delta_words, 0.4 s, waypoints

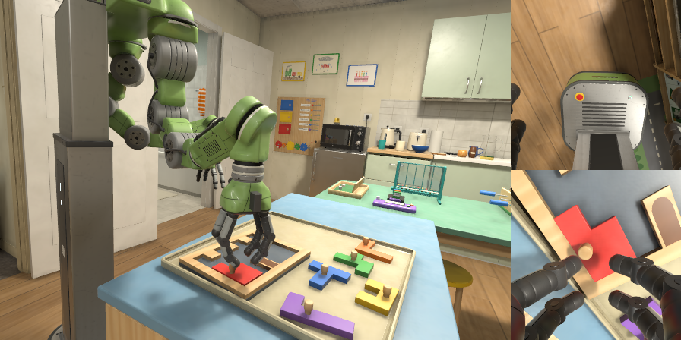R -7 255 510, 0 100 0, 91 0 40, 23, tips 18 -19 147, 18 19 147, -18 19 147, -18 -19 147. L -183 283 1237, 0 100 0, 66 0 -76, 126, tips 18 74 147, 18 -74 147, -18 -74 147, -18 74 147. Base. Camera 331, 1 17 99, 100 -7 0

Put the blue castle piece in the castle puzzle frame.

R right 148 away 24 cw 5 close 1t500499500i500500500m500500500r500500500 L right 0 B500500500
